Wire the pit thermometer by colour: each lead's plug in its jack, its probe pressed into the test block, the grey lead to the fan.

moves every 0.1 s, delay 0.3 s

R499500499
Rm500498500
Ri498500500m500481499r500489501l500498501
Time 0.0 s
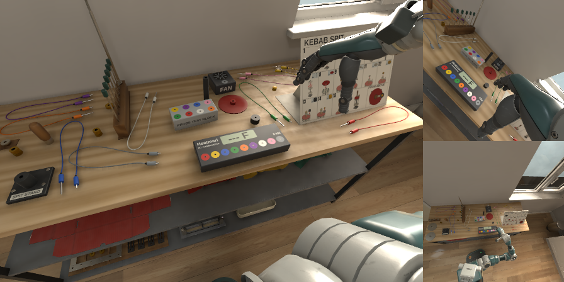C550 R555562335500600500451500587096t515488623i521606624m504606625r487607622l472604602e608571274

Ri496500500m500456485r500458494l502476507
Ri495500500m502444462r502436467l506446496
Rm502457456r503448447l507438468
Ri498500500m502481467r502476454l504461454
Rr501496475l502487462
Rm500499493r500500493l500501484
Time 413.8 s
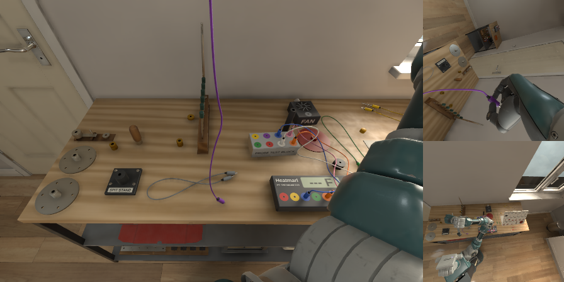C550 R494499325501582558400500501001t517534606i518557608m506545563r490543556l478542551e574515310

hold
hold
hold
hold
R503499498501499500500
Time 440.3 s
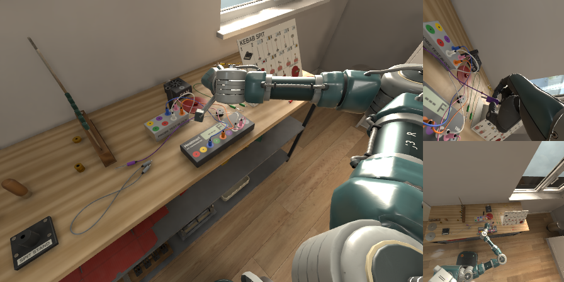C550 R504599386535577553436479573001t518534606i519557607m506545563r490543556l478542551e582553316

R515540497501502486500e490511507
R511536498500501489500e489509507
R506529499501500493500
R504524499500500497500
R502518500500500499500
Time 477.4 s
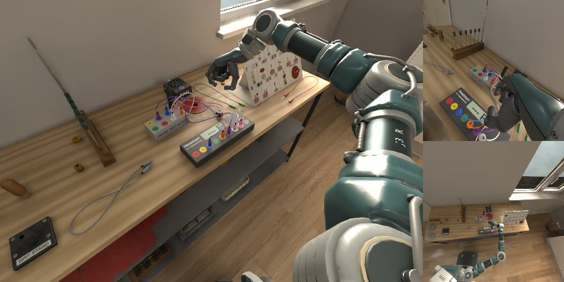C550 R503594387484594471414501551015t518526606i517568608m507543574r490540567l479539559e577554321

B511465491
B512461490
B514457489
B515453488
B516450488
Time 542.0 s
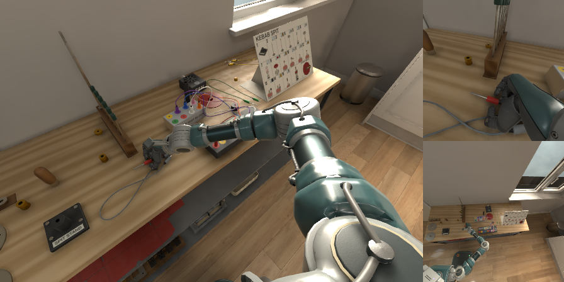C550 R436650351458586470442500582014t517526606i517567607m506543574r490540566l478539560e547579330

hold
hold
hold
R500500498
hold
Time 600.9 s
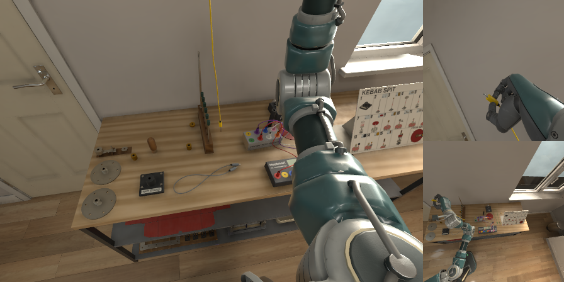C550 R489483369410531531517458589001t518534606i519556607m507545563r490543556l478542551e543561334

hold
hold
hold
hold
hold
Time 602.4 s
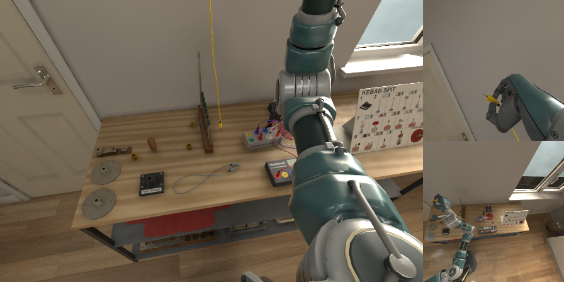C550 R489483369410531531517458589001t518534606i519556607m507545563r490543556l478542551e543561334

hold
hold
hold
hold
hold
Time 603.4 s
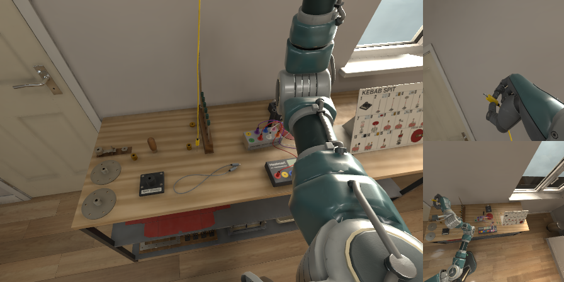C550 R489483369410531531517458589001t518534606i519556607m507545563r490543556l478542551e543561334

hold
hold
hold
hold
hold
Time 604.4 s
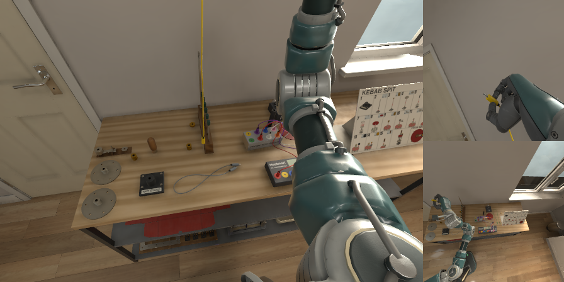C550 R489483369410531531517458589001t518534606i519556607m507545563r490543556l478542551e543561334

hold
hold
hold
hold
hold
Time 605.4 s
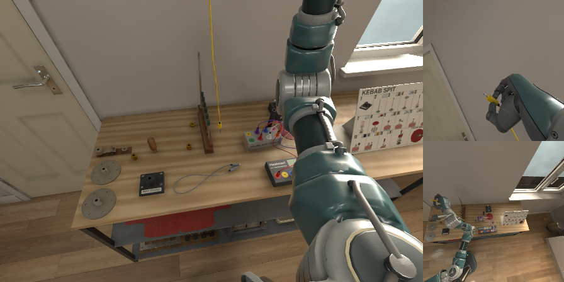C550 R489483369410531531517458589001t518534606i519556607m507545563r490543556l478542551e543561334

hold
hold
hold
hold
hold
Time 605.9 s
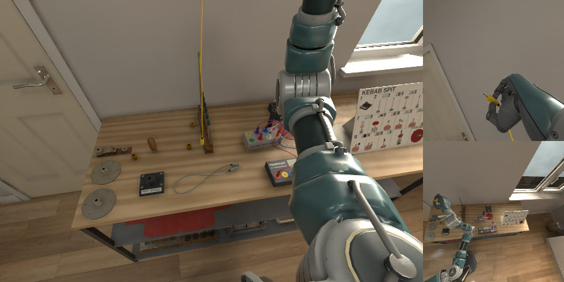C550 R489483369410531531517458589001t518534606i519556607m507545563r490543556l478542551e543561334

hold
hold
hold
hold
hold
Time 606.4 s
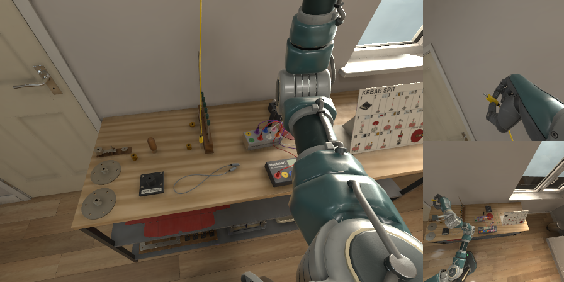C550 R489483369410531531517458589001t518534606i519556607m507545563r490543556l478542551e543561334

hold
hold
hold
hold
hold
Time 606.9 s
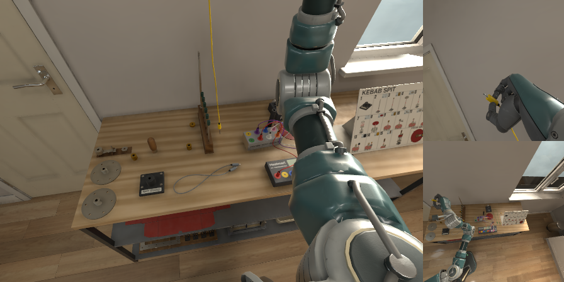C550 R489483369410531531517458589001t518534606i519556607m507545563r490543556l478542551e543561334

hold
hold
hold
hold
hold
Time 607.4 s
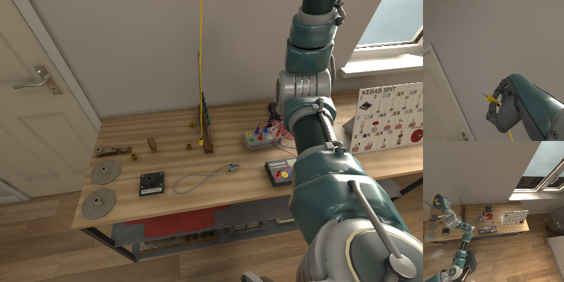C550 R489483369410531531517458589001t518534606i519556607m507545563r490543556l478542551e543561334

hold
hold
Rt499513494i503485489
hold
hold
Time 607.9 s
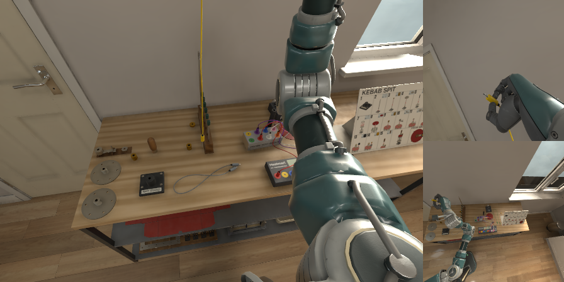C550 R489483369410531531517458589001t518534606i519556607m507545563r490543556l478542551e543561334

hold
hold
hold
hold
hold
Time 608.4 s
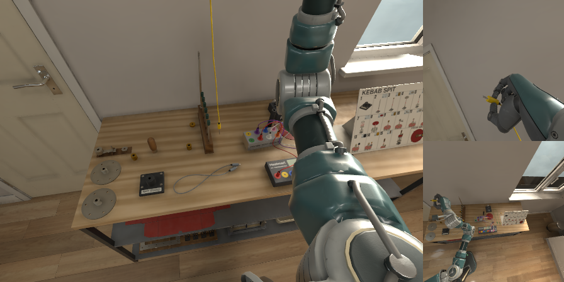C550 R489483369410531531517458589001t515535606i520556607m507545563r490543556l478542551e543561334

hold
Rt503513495
hold
hold
hold
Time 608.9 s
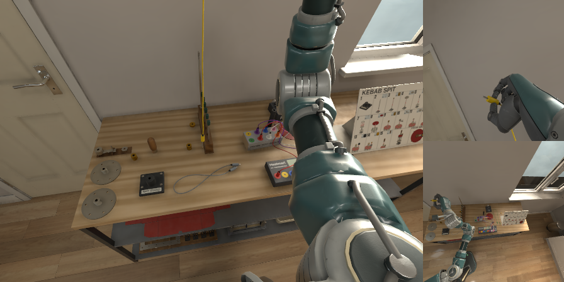C550 R489483369410531531517458589001t515535606i520556607m507545563r490543556l478542551e543561334

hold
hold
hold
hold
hold
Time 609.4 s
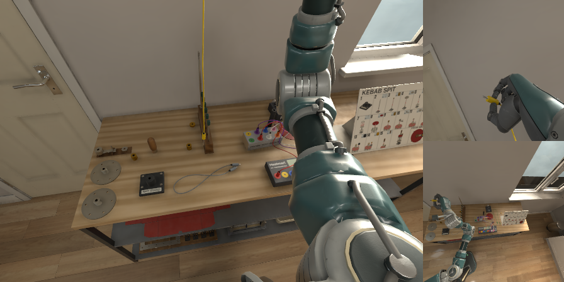C550 R489483369410531531517458589001t516535606i520556607m507545563r490543556l478542551e543561334

Rt504513494
hold
hold
hold
hold
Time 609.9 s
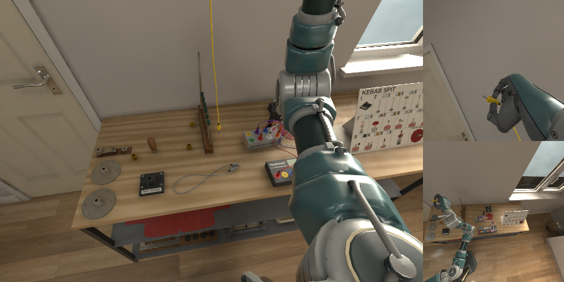C550 R489483369410531531517458589001t516535606i520556607m507545563r490543556l478542551e543561334

hold
hold
hold
hold
hold
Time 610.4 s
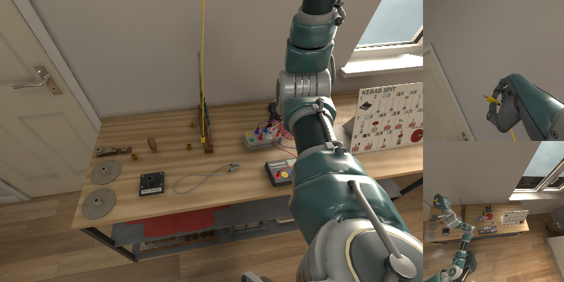C550 R489483369410531531517458589001t517534606i520556607m507545563r490543556l478542551e543561334

hold
hold
hold
hold
hold
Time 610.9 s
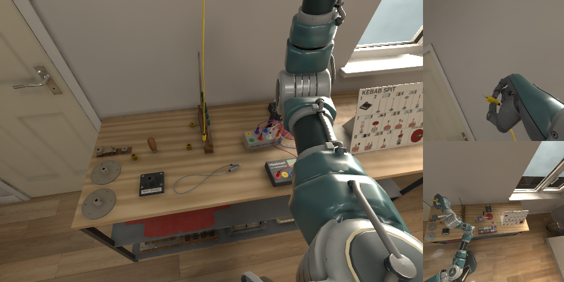C550 R489483369410531531517458589001t517534606i520556607m507545563r490543556l478542551e543561334

hold
hold
hold
hold
hold
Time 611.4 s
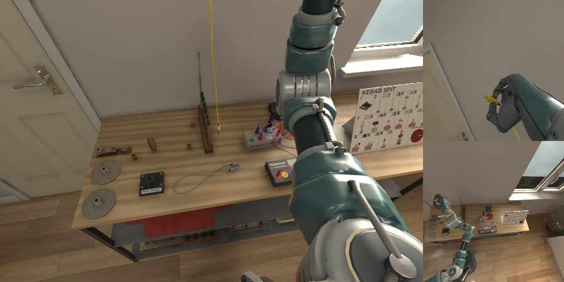C550 R489483369410531531517458589001t517534606i520556607m507545563r490543556l478542551e543561334

hold
hold
hold
hold
hold
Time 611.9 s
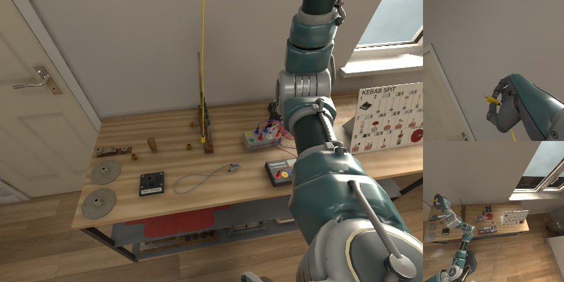C550 R489483369410531531517458589001t517534606i520556607m507545563r490543556l478542551e543561334

hold
hold
hold
hold
hold
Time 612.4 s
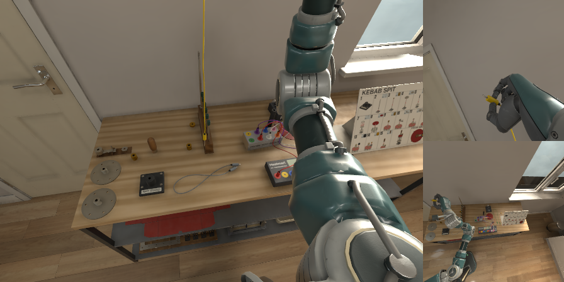C550 R489483369410531531517458589001t517534606i520556607m507545563r490543556l478542551e543561334

hold
Rt503514494i502486490
hold
hold
hold
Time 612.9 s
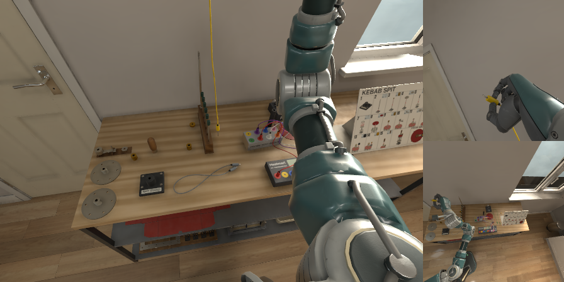C550 R489483369410531531517458589001t517534606i520556607m507545563r490543556l478542551e543561334

hold
hold
hold
hold
hold
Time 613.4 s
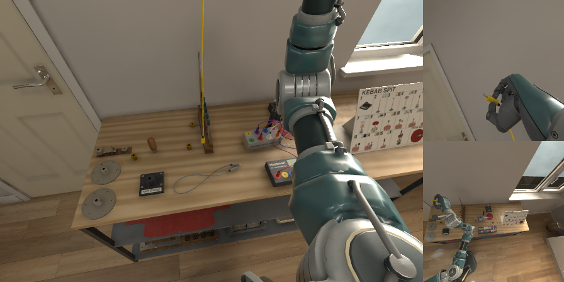C550 R489483369410531531517458589001t518534607i519556607m507545563r490543556l478542551e543561334

hold
hold
hold
hold
hold
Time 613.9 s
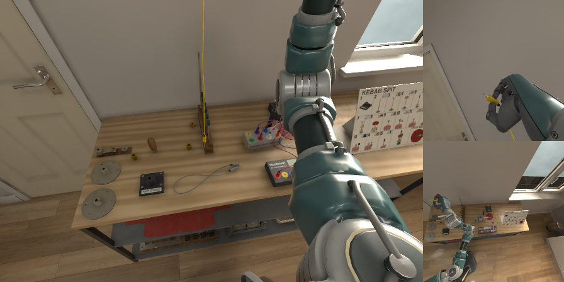C550 R489483369410531531517458589001t519534607i519556607m507545563r490543556l478542551e543561334

hold
hold
hold
hold
hold
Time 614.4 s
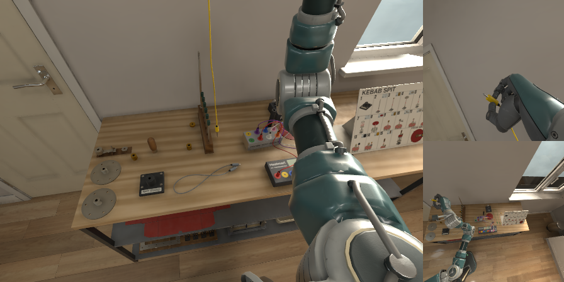C550 R489483369410531531517458589001t519534607i519556607m507545563r490543556l478542551e543561334

hold
hold
hold
hold
hold
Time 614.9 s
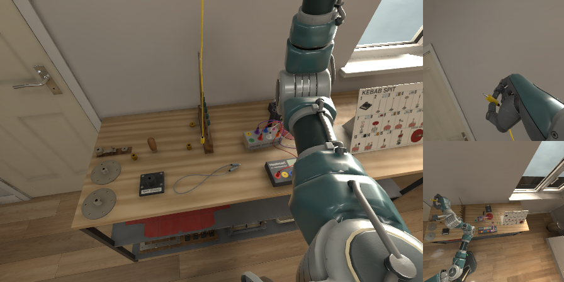C550 R489483369410531531517458589001t519534607i519556607m507545563r490543556l478542551e543561334

hold
R501502501
R504506505
R507513509
R508519510
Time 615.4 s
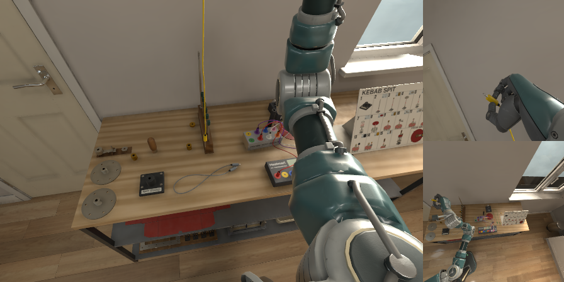C550 R489483369410531531516458589001t519534607i519556607m507545563r490543556l478542551e543561334

R507524509
R505525507
R502526503
R498526498
R494527494
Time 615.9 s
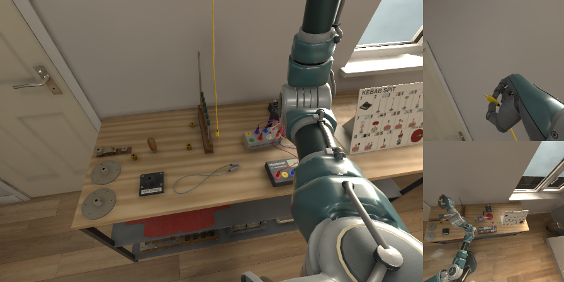C550 R493492374410530531517458589001t519534607i519556607m507545563r490543556l478542551e546568332

R490526491500500499500
R487525489
R486521488
R488516489
R490510491
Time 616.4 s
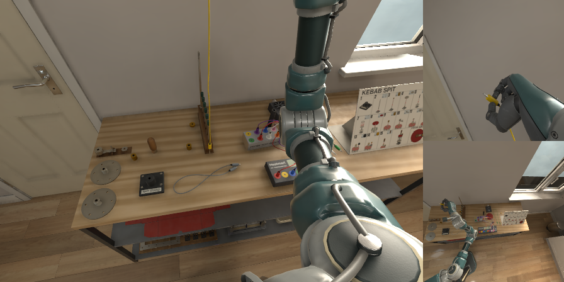C550 R491505374410531532517458589001t519534607i519556607m507545563r490543556l478542551e548581329

R494505494
Rt502514492
hold
hold
hold
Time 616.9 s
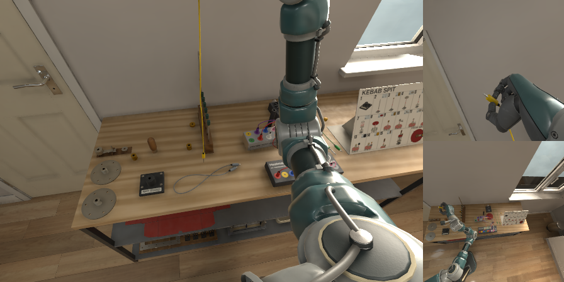C550 R486512370410531532517458589001t519534607i519556607m507545563r490543556l478542551e548587326

R499499498
hold
hold
hold
hold
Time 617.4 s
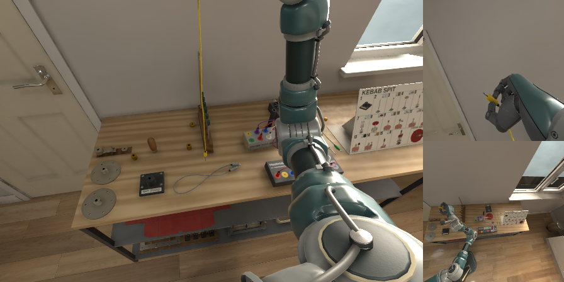C550 R486512370410531531517458589001t520534606i519556607m507545563r490543556l478542551e547587326

hold
hold
hold
hold
Rt500514493i503486491
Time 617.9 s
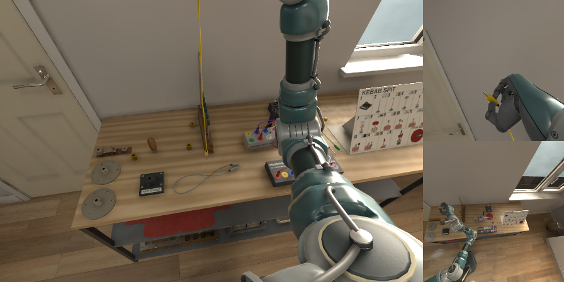C550 R486512370410531531517458589001t520534606i519556607m507545563r490543556l478542551e547587326

hold
hold
hold
hold
hold
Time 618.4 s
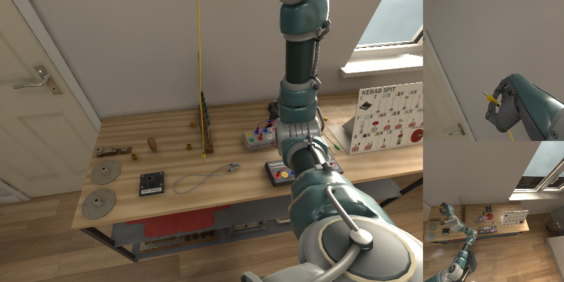C550 R486512370410531531517458589001t519534606i519556607m507545563r490543556l478542551e547587326

hold
hold
hold
hold
hold
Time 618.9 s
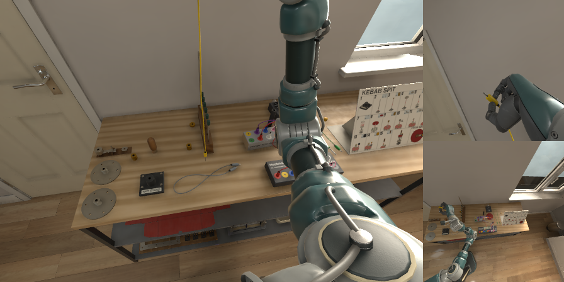C550 R486512370410531531517458589001t519534606i519556607m507545563r490543556l478542551e547587326

hold
R499501499
R499504499
R500508501500501499500
R501512501500501498500
R504515503499501497500
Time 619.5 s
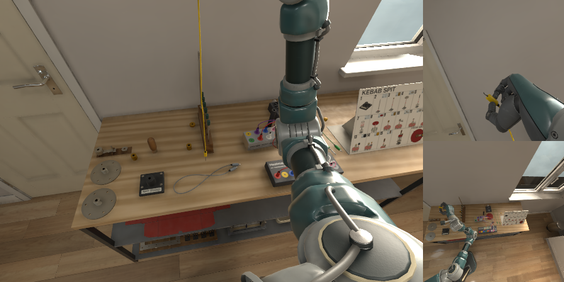C550 R486512371410531531517458589001t519534606i519556607m507545563r490543556l478542551e548588326

R507519504499501496500
R512521505499502495500
R516523505498502494500
R521525505497502493500
R524527505497501492500t499514493i503486490
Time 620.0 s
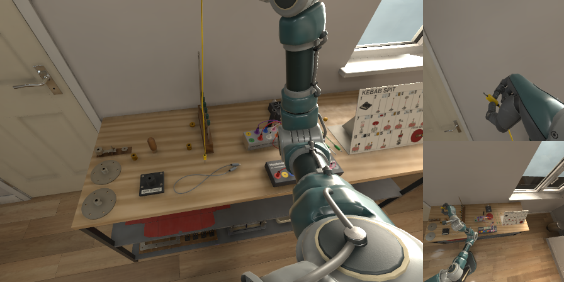C550 R489520373412536533516458589001t519535606i519556607m507545563r490543556l478542551e552593323

R527529505497501491500
R529531505496501490500
R530535505496501489500
R530538505496500489500
R532541505495500488500
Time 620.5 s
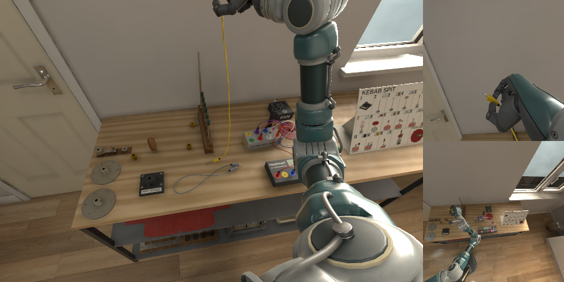C550 R499533376418547533514460591001t518535606i519556607m507545563r490543556l478542551e560597317

R534542506495500487500
R536543505495499487500
R535542505495498487500
R530535504496499489500
R523526503497499491500
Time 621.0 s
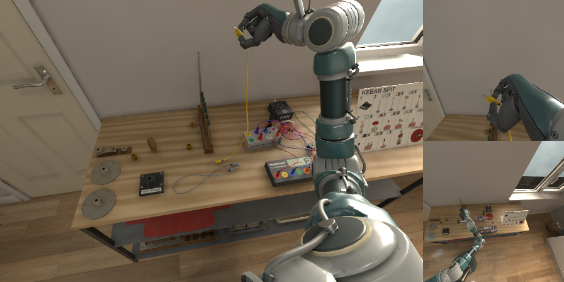C550 R516553379429564529507466594001t517535606i519556608m507545563r490543556l478542551e571602307

R519521502497499492500
R519520502497499492500
R520521502498499492500
R519521502498499492500
R519521502498499492500
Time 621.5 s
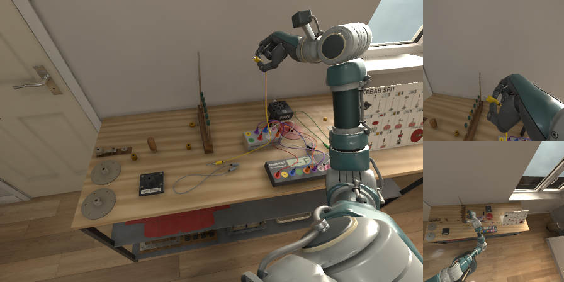C550 R530570381441577522500472596001t516535606i519556608m507545563r490543556l478542551e577605299

R519522501498499492500t503513493
R519522501498498493500
R518522501498498493500
R518522501498498492500
R518522501498498492500
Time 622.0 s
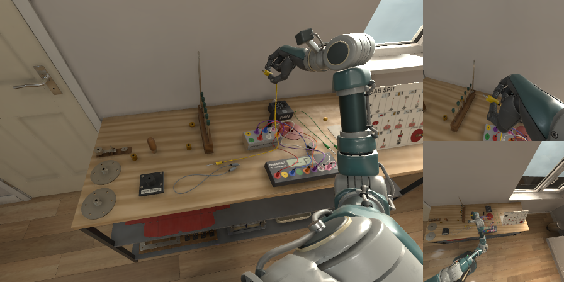C550 R541582383451586518494477597001t517535606i519556608m507545563r490543556l478542551e580605295

R518522501498497492500
R517522500498497492500
R517523500498497492500
R517525500498497492500
R520533498498495490500
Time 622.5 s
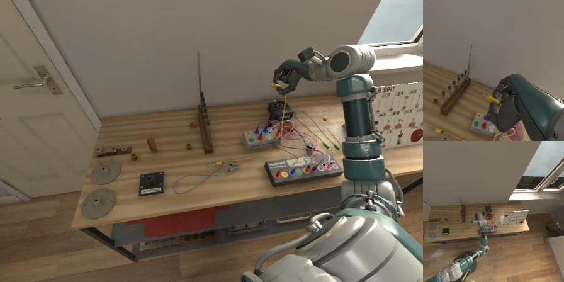C550 R552595384463592512487482597001t517535606i519556607m507545563r490543556l478542551e583605290

R521543495498493487500
R517550491498492485500
R510551487499491485500
R499550483500490486500
R490549479500489487500
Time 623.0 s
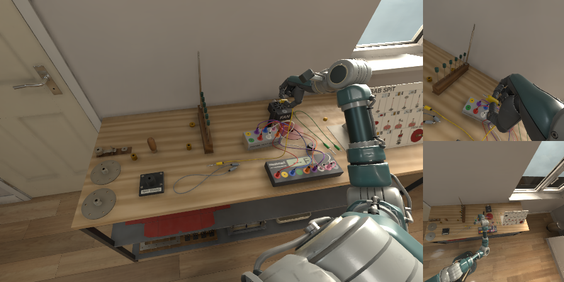C550 R561610383477597506477488597001t517535606i519556607m507545563r490543556l478542551e585606286

R480548475501489489500
R473545473501489491500
R467543472501489493500
R465541472501490494500
R464542473502491495500
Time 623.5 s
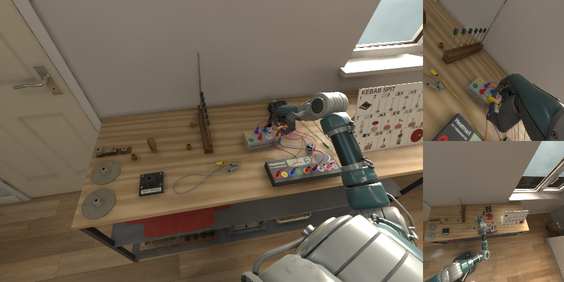C550 R559638374501600504458497590001t517535606i519556607m507545563r490543556l478542551e584614273

R464542474502491496500
R466543476501492498500e484517480
R470543477501494499500
R473542479501495499500
R476538481501496499500
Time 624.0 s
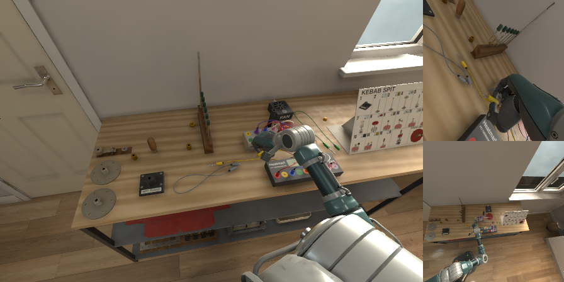C550 R544657363509599506444500583001t517535606i519556607m507545563r490543556l478542551e581620264

R479532484
R482526486501498500500
R486519488
R490513491
R493507493
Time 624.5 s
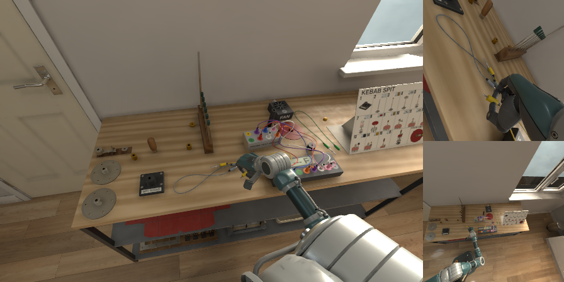C550 R531677354511599508438500578001t518535606i519556607m507545563r490543556l478542551e573627256

R495504495
hold
hold
hold
hold
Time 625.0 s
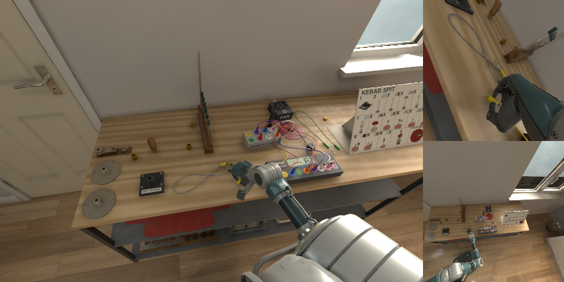C550 R526683350510599509437499577001t518535606i519556607m507545563r490543556l478542551e569629253

hold
R500499500
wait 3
R500500500
R500502500500500499500
R500504499
R499505498
R499506499
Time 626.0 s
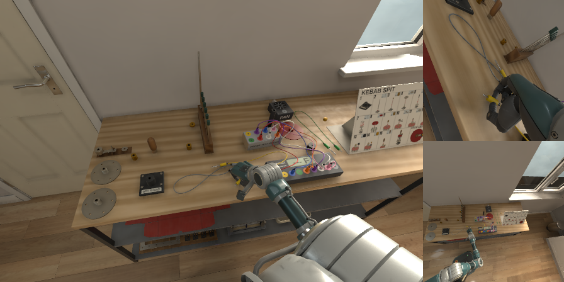C550 R526684350510599509437500577001t518535606i519556607m507545563r490543556l478542551e569629253

R499506499t503513494
R499505499
R500499499
hold
hold
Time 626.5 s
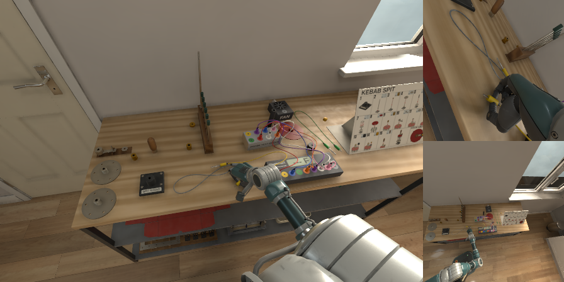C549 R526686350511599509437500577001t518534606i519556607m507545563r490543556l478542551e568630253

R499500499
hold
hold
Rt502511495i502489493
Rt500504499i500496498
Rt500499500i501500500
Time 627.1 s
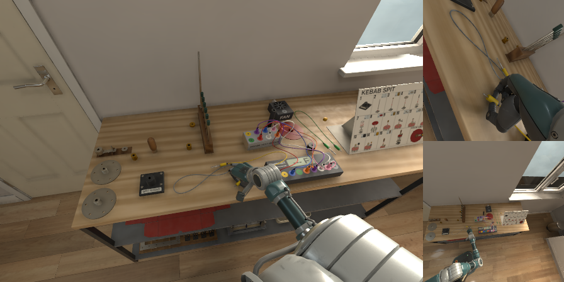C550 R526686350511599509437500577001t519534606i519556607m507545563r490543556l478542551e569630253

Rt500499500i501501500
Rt500498500i500502500
Rt500497500i500502499
Rt500494500i499507499m500499502r500499501l500499501
Rt499491501i499510500m500499505r500499502
